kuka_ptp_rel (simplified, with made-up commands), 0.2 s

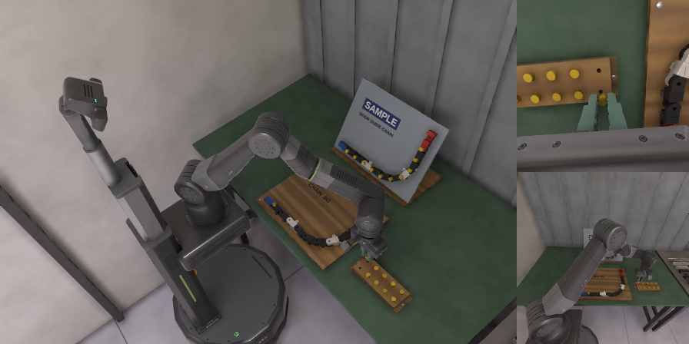R joints 55 54 63 0 63 125, 357 -546 62, 0 0 -100, 1 100 0, 13. Torso joints 481. Base. Camera -204 -1047 1393, 29 59 -76, 80 -59 -15

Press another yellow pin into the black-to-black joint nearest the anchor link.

PTP_REL {A1 -0.89, A2 -4.00, A3 5.28, A4 0.00, A5 -1.28, A6 0.88}
GRIP(6.6)
